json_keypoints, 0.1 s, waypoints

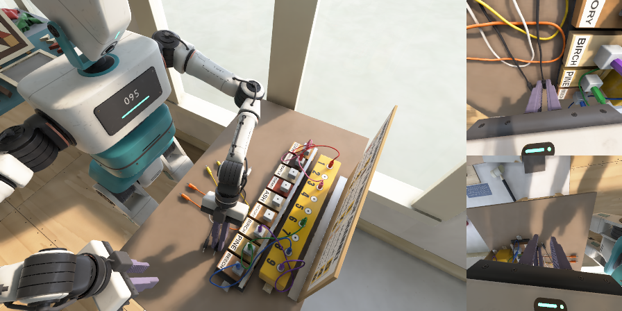R 400 -297 170, 7 25 -97, -96 26 0, 33. L 464 -120 16, 7 -50 -86, 99 15 0, 11. Base. Camera 655 -271 788, -35 49 -80, 84 53 -4
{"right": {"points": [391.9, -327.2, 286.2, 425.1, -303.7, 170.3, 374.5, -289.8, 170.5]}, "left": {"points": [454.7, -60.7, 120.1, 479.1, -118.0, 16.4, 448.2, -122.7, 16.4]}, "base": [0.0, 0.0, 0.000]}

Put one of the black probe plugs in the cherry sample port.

{"right": {"points": [393.0, -326.3, 286.1, 425.9, -303.0, 170.1, 375.2, -289.4, 170.3]}, "left": {"points": [454.5, -57.3, 151.6, 473.2, -116.0, 48.1, 453.4, -119.0, 48.1]}}
